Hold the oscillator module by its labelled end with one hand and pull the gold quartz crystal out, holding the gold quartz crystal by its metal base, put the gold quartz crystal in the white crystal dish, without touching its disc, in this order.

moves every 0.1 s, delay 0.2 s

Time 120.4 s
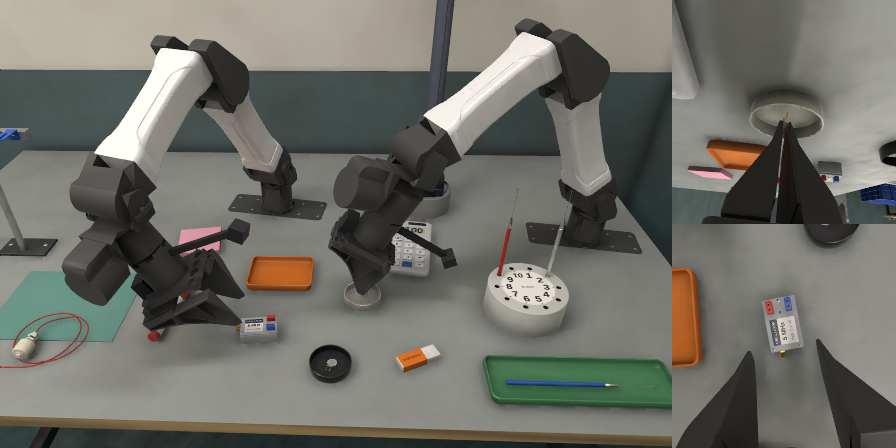C535 R462632389548588501503500400054 L507644412448585506490501400004

hold
hold
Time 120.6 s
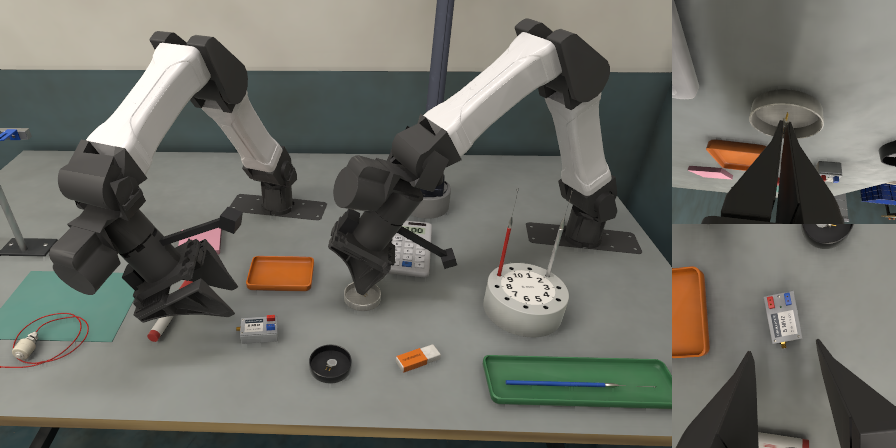C535 R461630390549587502503500400054 L507644412448585506490501400004

L501504502501500499524
hold
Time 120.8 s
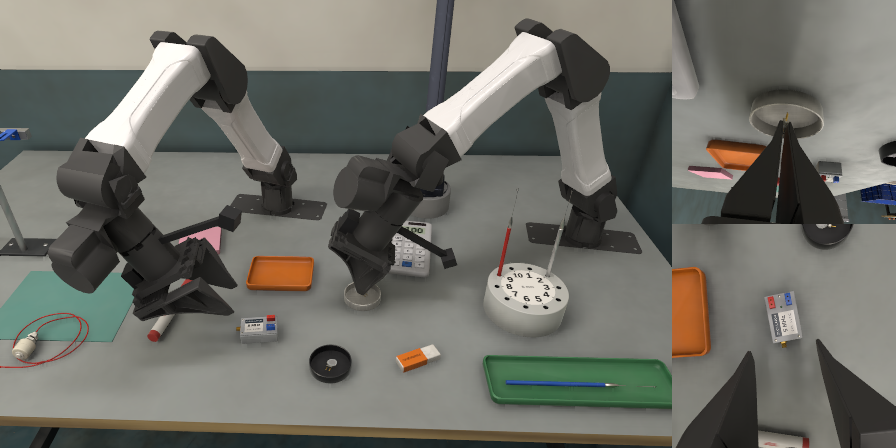C535 R461630389549587502503500400054 L507644412448585506490501400004

hold
hold
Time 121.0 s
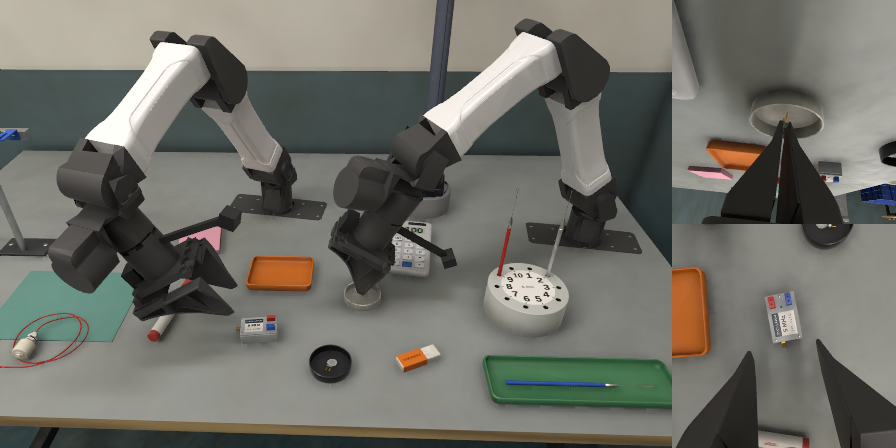C535 R461630389549587502503500400054 L507644412448585506490501400026

L501497501
L503485501
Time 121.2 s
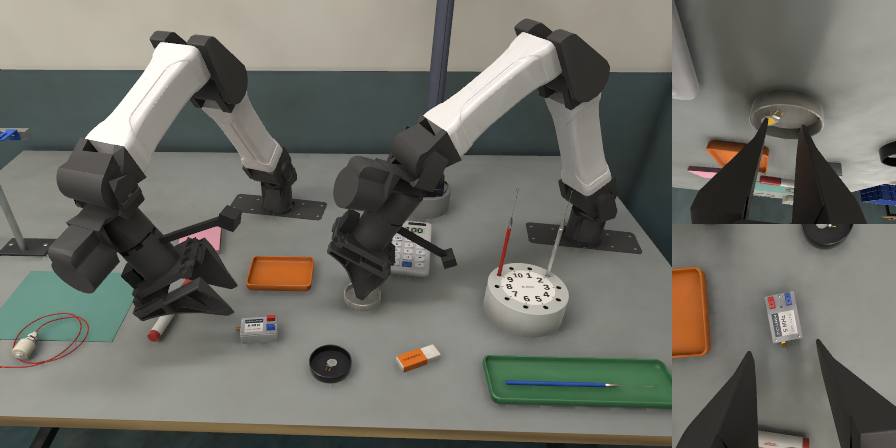C535 R461630389549587502503500400054 L508644412448585506491501400028

L506474502
L509465501
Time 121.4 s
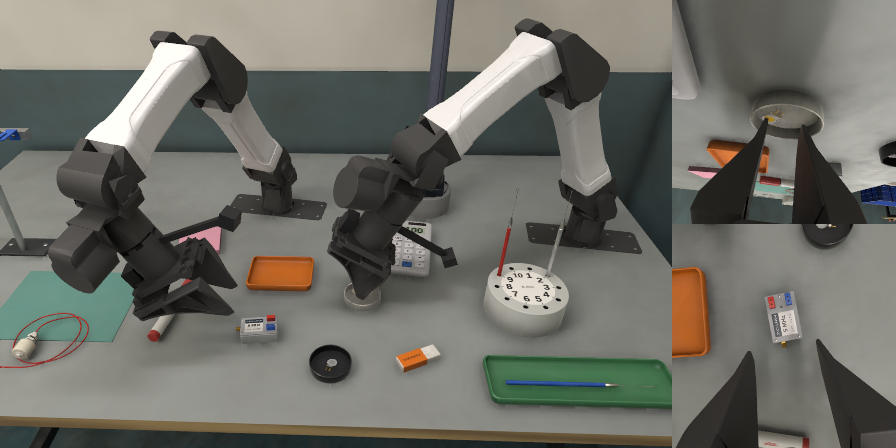C535 R461630389549587502503500400054 L508642412449586507491502400028

L511463499
L510467497
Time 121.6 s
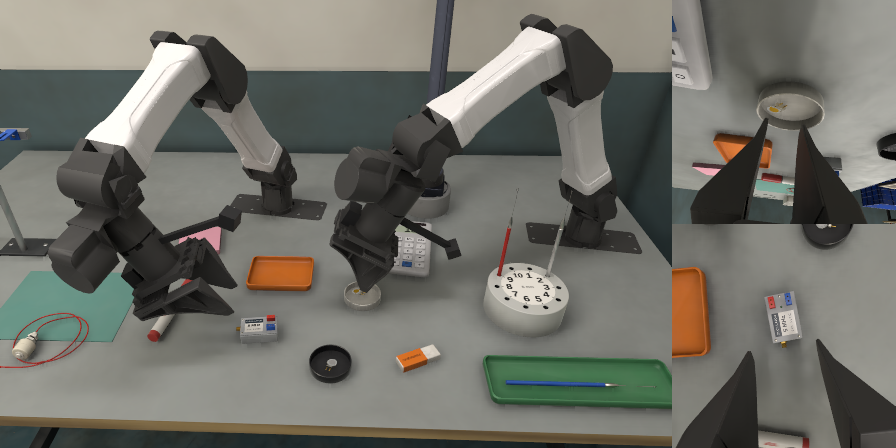C535 R461630389549587502503500400054 L510637412450586507491503400028

L507477498
L503487499
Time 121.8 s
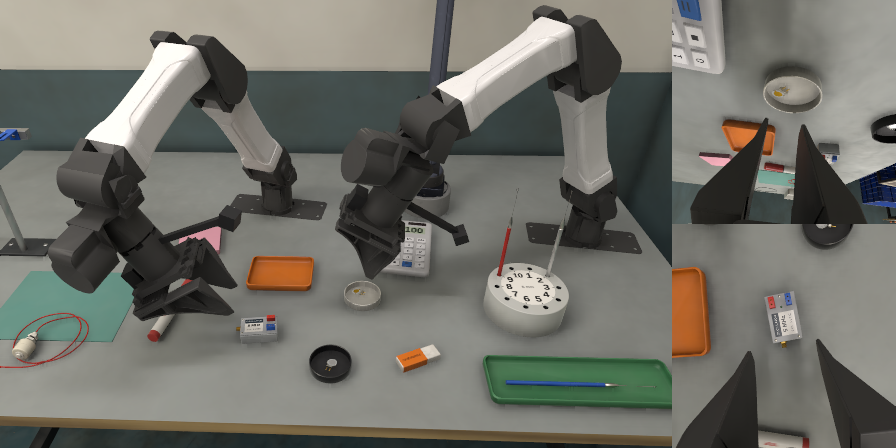C535 R461630389549587502503500400054 L512631412449586507491502400028

hold
hold
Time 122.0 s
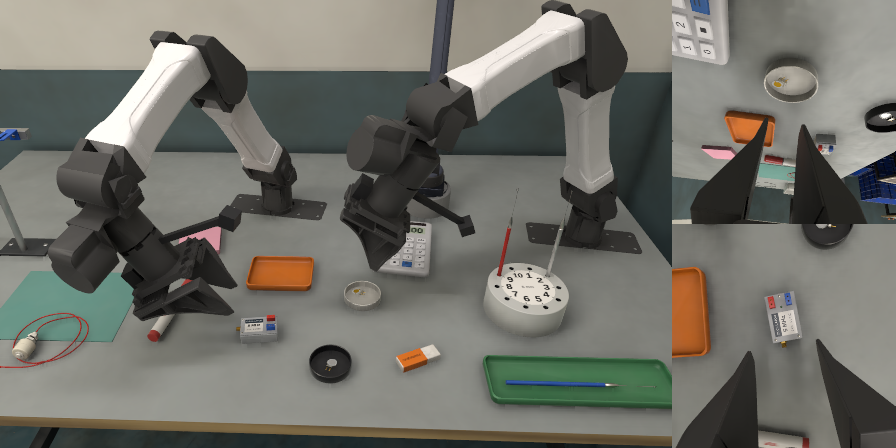C535 R461630389549587502503500400054 L513628412449586507491502400028

hold
hold
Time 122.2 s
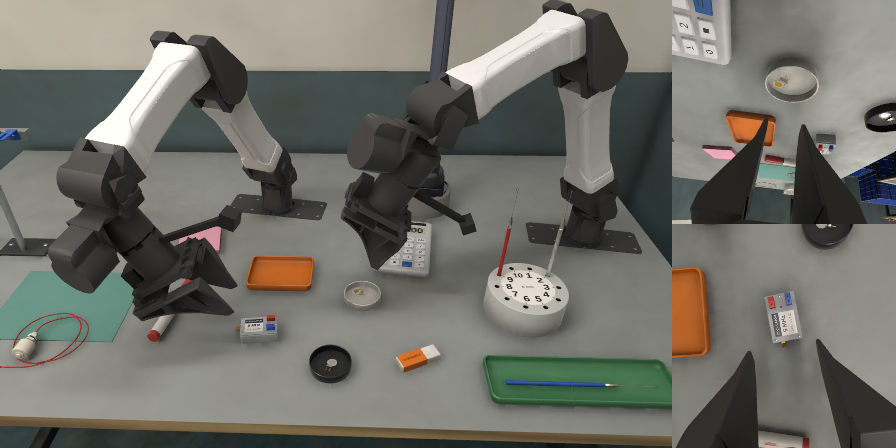C535 R461630389549587502503500400054 L513628412450586507491503400028

hold
hold
